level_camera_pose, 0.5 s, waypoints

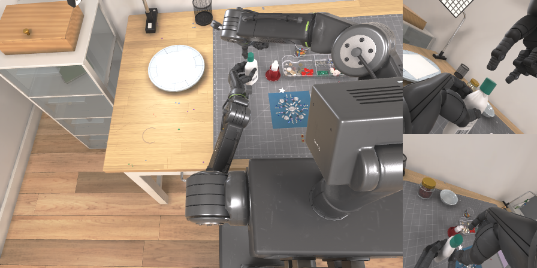R 97 692 608, 0 100 0, 70 0 71, 30, tips 13 10 104, 13 68 105, 5 37 62, -9 34 55, -18 33 50. L 94 776 606, 69 17 70, 71 0 -70, 19, tips 14 -22 104, 18 -54 106, 5 -53 105, -9 -52 102, -23 -48 91. Camera 1706, -8 90 42, 100 9 0
R524673402500600500570500571030t500500500i500500500m500500500r500500500l500500500 L523694402569517570571500430019t500500500i500500500m500500500r500500500l500500500

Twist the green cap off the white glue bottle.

R523680403500600500570500571007t500515500i500486500 L522694403567518572570516431004t503462482i498523489m500511495r500503499
